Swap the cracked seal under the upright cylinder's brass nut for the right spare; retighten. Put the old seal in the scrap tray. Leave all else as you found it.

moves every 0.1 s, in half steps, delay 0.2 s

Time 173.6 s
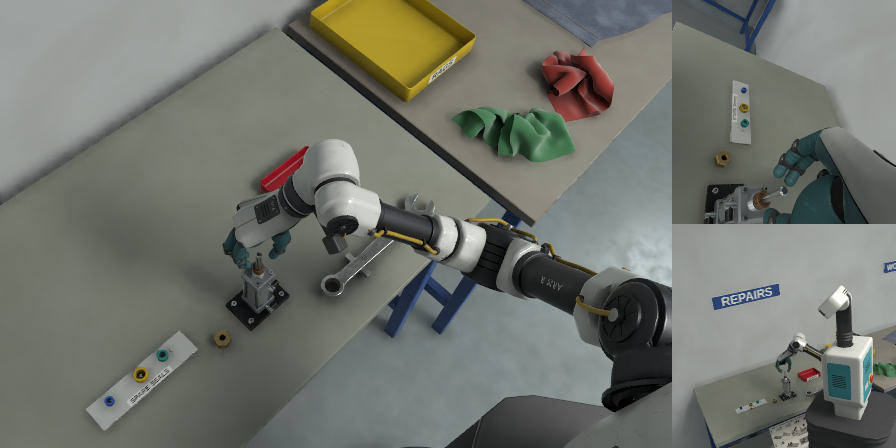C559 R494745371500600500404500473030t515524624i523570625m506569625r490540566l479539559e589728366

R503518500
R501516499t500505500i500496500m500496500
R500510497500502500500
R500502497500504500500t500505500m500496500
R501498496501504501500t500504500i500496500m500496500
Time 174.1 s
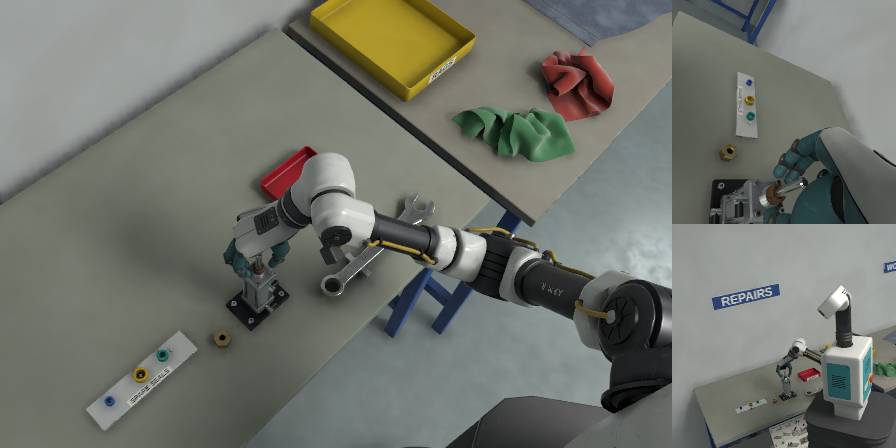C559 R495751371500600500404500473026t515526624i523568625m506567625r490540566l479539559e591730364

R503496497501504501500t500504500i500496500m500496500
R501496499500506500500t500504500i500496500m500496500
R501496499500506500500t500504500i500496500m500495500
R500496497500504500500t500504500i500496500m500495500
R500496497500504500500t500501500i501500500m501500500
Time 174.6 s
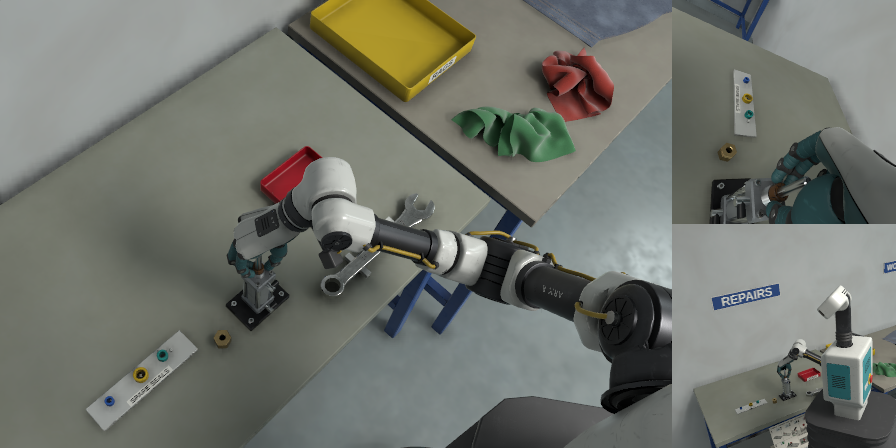C559 R495752371500600500403500478015t515532625i523562625m506561625r490540566l479539559e591730363

Rt501506498i500499499m500499498r500500499
Rt501511497i499497499m500497498r500500497l500500498
Rt501512496i499495498m499495497
Rm500495498r500500497l501500497
Ri499495499m500494498r500500497
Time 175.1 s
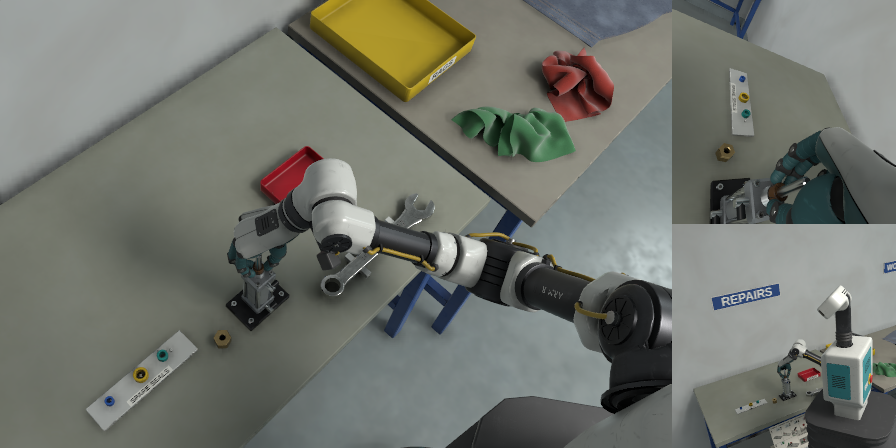C559 R495752371500600500402500480012t515534624i524561625m506561625r490540564l479539558e591731363

Ri499495499l501501498
Rr500500497l500500498
R500496497l500500498
Rr500501497l500500498
hold
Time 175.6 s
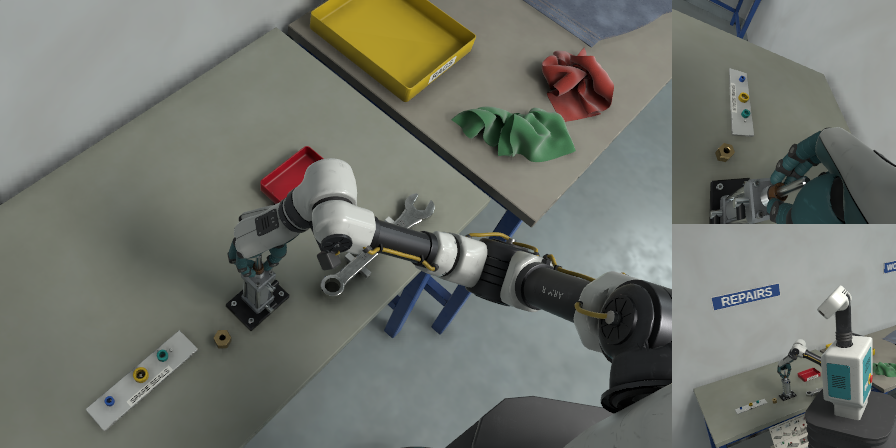C559 R495752371500600500402500480012t515534624i524561625m506560625r490540560l479540554e591731363

Rr500501498l500501498
hold
Rr500501498
R500484497
R498462496l500501499
R500442497t501511497r499501499
R500432497
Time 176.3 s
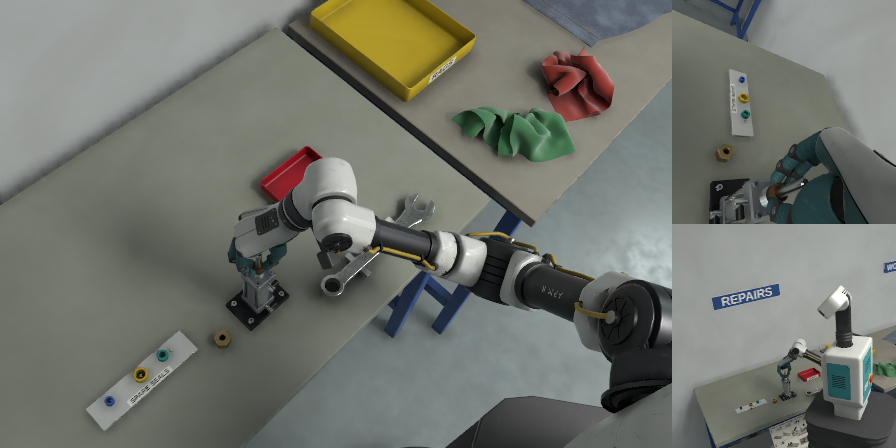C559 R495749371500600500402500480011t515533624i524560625m506559625r490542556l478541551e590730364

R500428500
R500428503501500501500
R507442525506500503500
R516468554512498508500
R523492582518496510500
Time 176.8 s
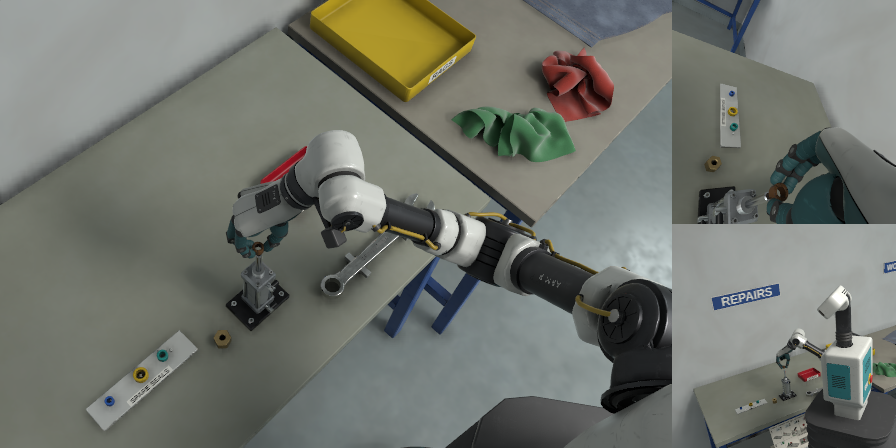C559 R495732373499600501402499480011t515534624i524560625m506560625r490542556l478542551e588723371

R528506598521496513500
R528516600522496514500
R528526598521496516500
R525540592519496515500
R522552587519498515500
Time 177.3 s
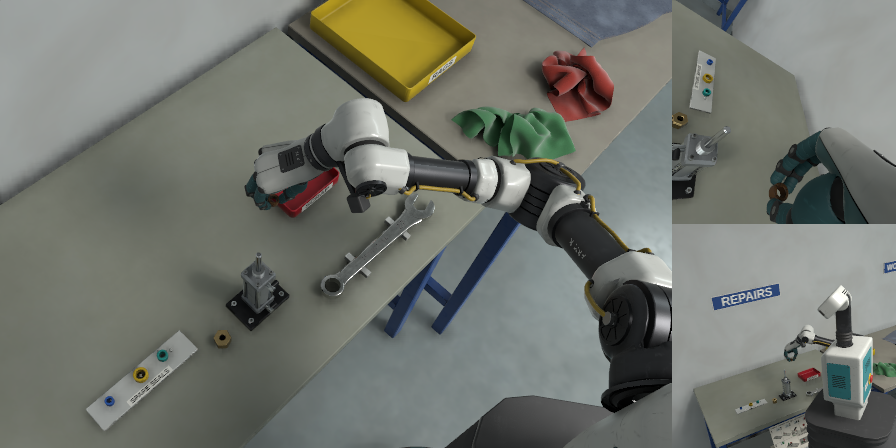C559 R501735398487598518403492476011t515534624i524560625m506560625r490542556l478542551e608703389

R520564580519498515500
R520574574521498513500
R519580568519496512500
R518584567519496512500
R518580564516498512500
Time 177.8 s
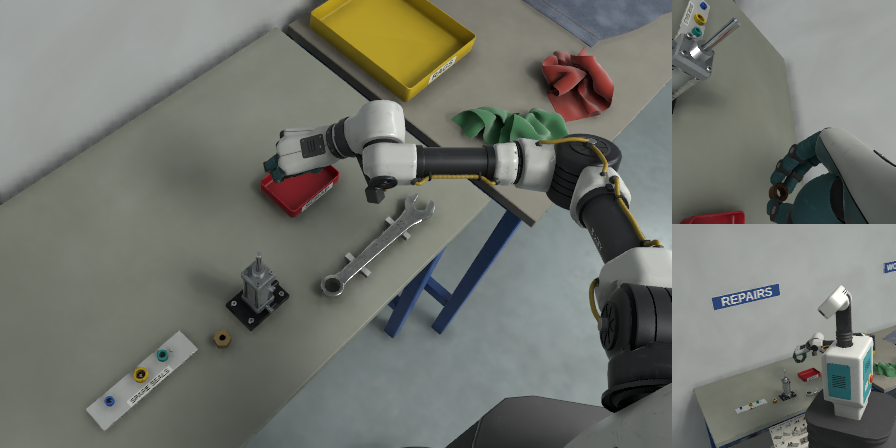C559 R506753420476591534405485471011t515534624i524560625m506560625r490542556l478542551e616701389

R519580563516498512500
R516568554516498509500
R511552542515498508500
R507530525509500505500
R505512510
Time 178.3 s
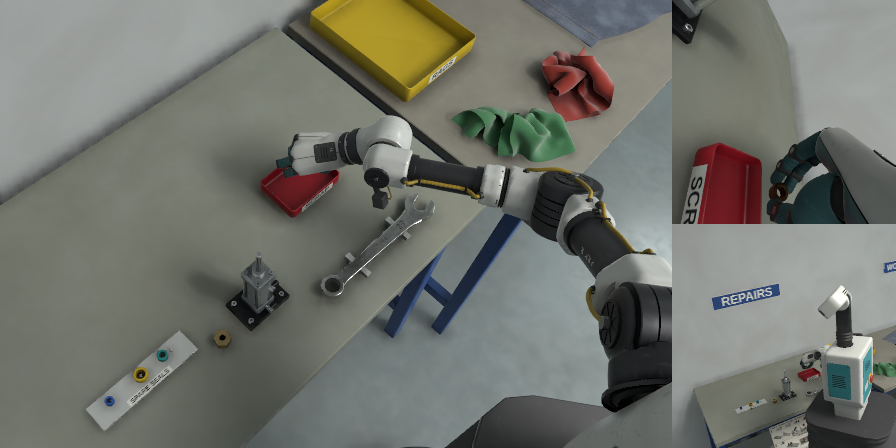C559 R509772436467583545408481467011t515534624i524560625m506560625r490542556l478542551e612713383

R501498499
hold
hold
R500516497500498500500
R500534497500496500500
R500536497500496500500
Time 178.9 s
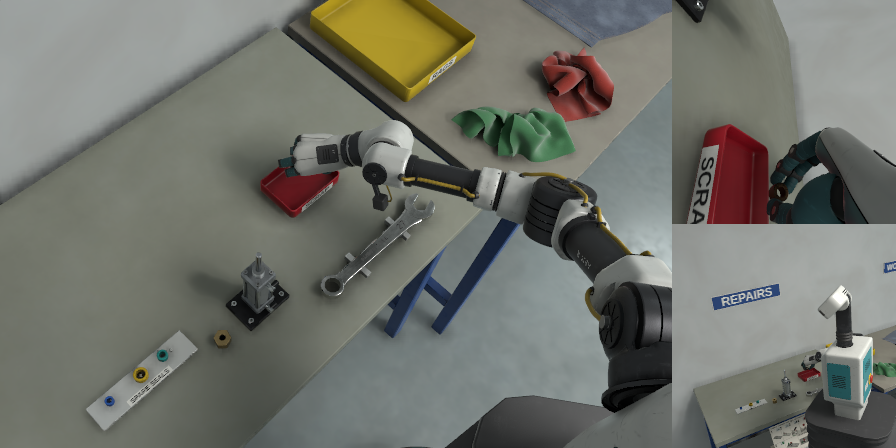C559 R510775438466582546408480466011t515534624i524560625m506560625r490542556l478542551e611714382

R500528497
R500520494500498500500
R500514494
R500508497
R501508496t501509498i499496499m500497499
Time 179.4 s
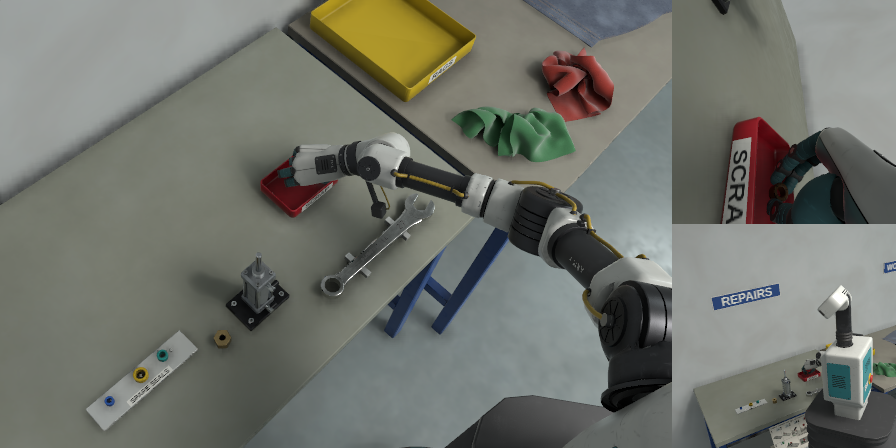C559 R510783438464582545409480464011t515534624i524560625m506560625r490542556l478542551e606717379

R501504496500502500500t500503500i500499500m500499500
R500498497500504500500t500499500i500501500m500501500
R500498497501504499500t501496500i500503500m500503500
R500498497500504500500t501494500i500505500m500504500
R501498496500506500500t501493500i500505500m500505500r500500503l500498504
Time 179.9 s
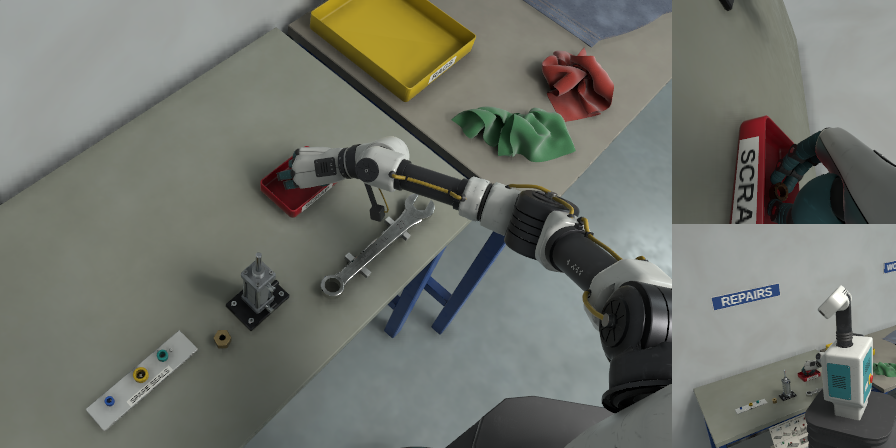C559 R510784438465582546408480466014t514533624i524562626m506562626r490542556l478542551e605719378

Rt501493500i500503500r500499504l500499503
Rt502493501m500502500r500498507l501498506
R501498496500502500500t502494501r500500504l501500503
Rr500500504l500500503
Rt503495501r500500502l500500502
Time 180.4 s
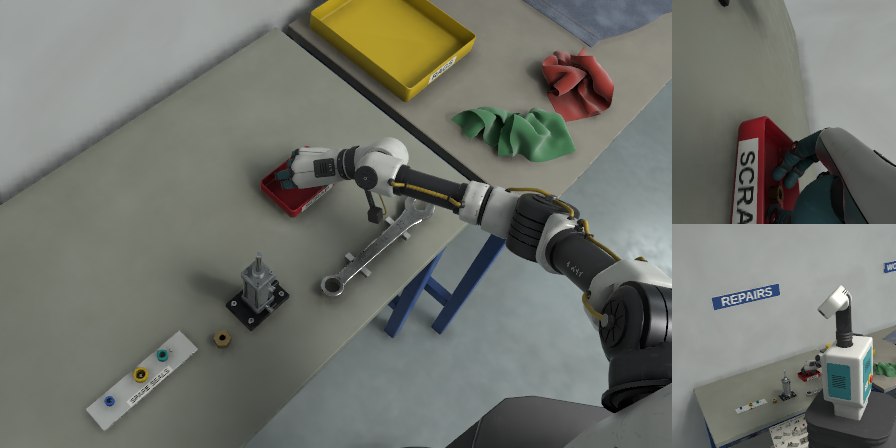C559 R510784438467582547407480469024t514528624i524567626m506567626r490541562l478540556e606719377

Rr500500502
R503486497r500500502
R503462497l501500501
R500432497t502499501r500499501
R495412493t499503500r500499501
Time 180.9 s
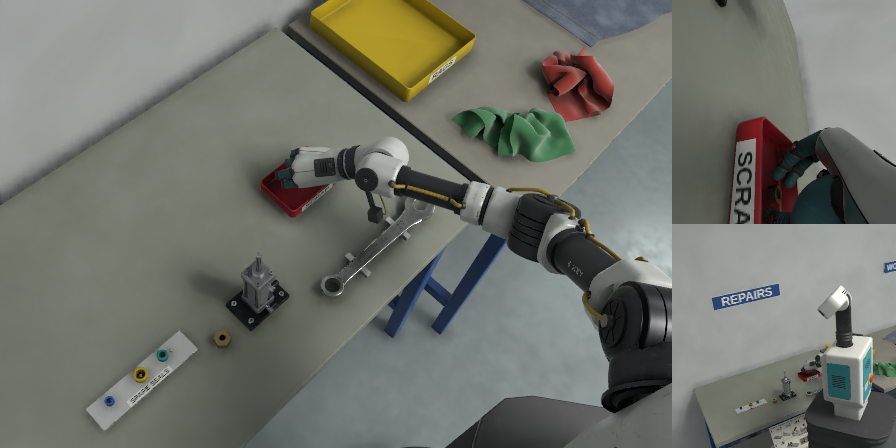C559 R510782438467582547407480469028t516524625i524567626m506567626r490541565l478540559e608718378

R485406478499502507500t499501500i500503500m500503500l500499501
R469408459496504513500t498500499
R457418443494504519500i500502500
R448424432493504523500
R442428427491506525500
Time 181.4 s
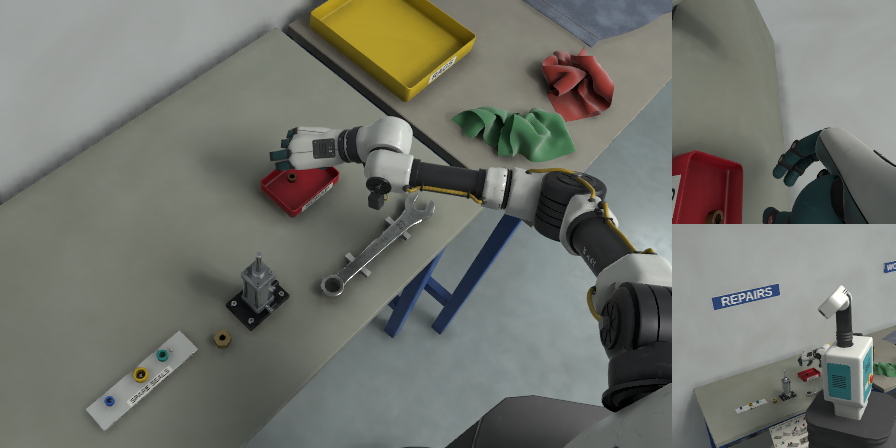C559 R504760432462580546408473471030t515524624i524569626m506570626r490540566l478539560e615711383

R441430425491506525500
R442432424493506523500
R442438421491508522500
R439444418488508519500
R439454413487508515500
